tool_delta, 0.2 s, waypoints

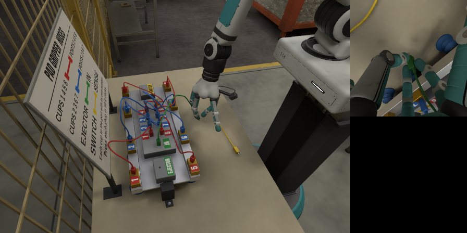R 105 589 574, -15 97 -21, -98 -17 -8, 15, tips 0 -12 147, 113 -37 129, 13 12 148, -12 12 149, -112 -37 129. Base. Camera 668, 1 73 69, 100 -1 0

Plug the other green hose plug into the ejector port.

R500499498500500500485t500505500i500500500m495499498r505499498l499500500 B500500500
